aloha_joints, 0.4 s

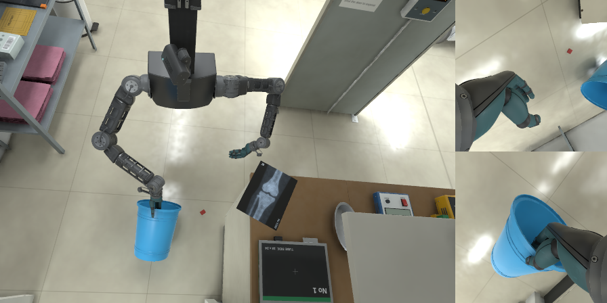R joints 48 35 -71 90 33 -70 -115, 613 -189 321, 88 -12 -45, -45 6 -89, 0, tips 15 41 124, 21 53 125, 3 54 125, -12 56 120. L joints -54 66 13 111 115 -57 71, 255 303 325, -2 -100 -9, -4 -8 100, 39, tips 15 -19 124, 21 -73 126, 4 -73 125, -12 -74 122. Torso joints 33. Base. Camera 940 -32 1910, -40 18 -90, 10 98 15
[-0.935, 1.151, 0.221, 1.939, 2.000, -0.992, 1.239, 0.41, 0.015, -0.019, 0.124, 0.021, -0.073, 0.126, 0.004, -0.073, 0.125, -0.012, -0.074, 0.122, 0.834, 0.618, -1.245, 1.579, 0.568, -1.227, -2.007, 0.00, 0.015, 0.041, 0.124, 0.021, 0.053, 0.125, 0.003, 0.054, 0.125, -0.012, 0.056, 0.120, 0.033, 0.000, 0.000, 0.000]

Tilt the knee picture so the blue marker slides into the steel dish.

[-0.931, 1.152, 0.218, 1.938, 2.001, -0.992, 1.240, 0.41, 0.015, -0.019, 0.124, 0.021, -0.073, 0.126, 0.004, -0.073, 0.125, -0.013, -0.075, 0.121, 0.717, 0.664, -1.306, 1.691, 0.262, -1.157, -1.802, 0.00, 0.016, 0.064, 0.114, 0.019, 0.035, 0.116, 0.004, 0.047, 0.122, -0.012, 0.055, 0.120, 0.033, 0.000, 0.000, 0.000]
